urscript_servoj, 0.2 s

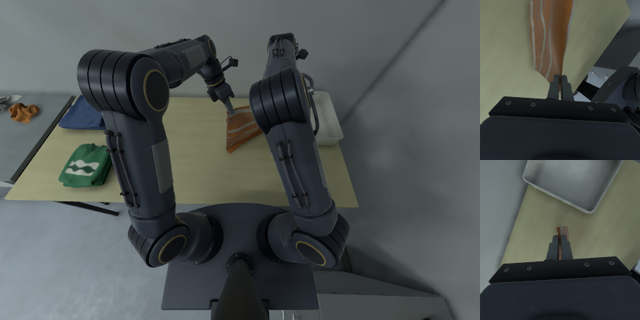R joints -45 58 -66 68 20 60 55, 629 -175 336, 28 -22 -93, -85 -50 -14, 4. L joints -33 42 -29 74 21 75 -53, 517 37 337, -12 -34 -93, -83 -49 29, 4. Torso joints 579. Base. Head 0 62. Camera 39 1 813, 47 0 -88, 0 -100 0
servoj([-0.7910, 1.0116, -1.1481, 1.1950, 0.3504, 1.0462, 0.9557]) # right
rq_move(245) # right
servoj([-0.5826, 0.7384, -0.5008, 1.2937, 0.3649, 1.3139, -0.9232]) # left
rq_move(245) # left
set_torso([0.579])
set_base([0.000, 0.000, 0.0000])
set_head([-0.0014, 1.0803])

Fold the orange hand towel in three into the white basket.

servoj([-0.7678, 0.9644, -1.1235, 1.1591, 0.3398, 1.0472, 0.8659]) # right
rq_move(246) # right
servoj([-0.6360, 0.7203, -0.5395, 1.2837, 0.4096, 1.3551, -0.8230]) # left
rq_move(246) # left
